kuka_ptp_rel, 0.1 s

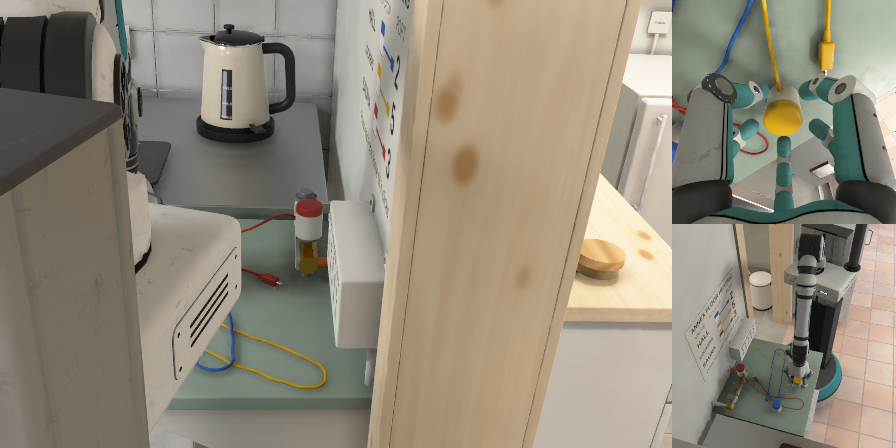R joints -24 52 102 0 25 -75, 529 210 49, 0 0 -100, -16 99 0, 60, tips 0 -38 147, 36 -12 147, 22 31 147, -22 31 146, -36 -12 146. Torso joints 859. Base. Camera -324 -282 625, 87 18 -46, 23 -97 6

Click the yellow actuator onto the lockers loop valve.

GRIP(58.1)
SET_thumb({thumb_x 0.0, thumb_y 1.6, thumb_z 0.0})
SET_index({index_x -2.0, index_y 0.5, index_z 0.0})
SET_middle({middle_x -1.1, middle_y -1.5, middle_z 0.0})
SET_ring({ring_x 1.0, ring_y -1.5, ring_z 0.0})
SET_little({little_x 1.1, little_y 0.7, little_z 0.1})
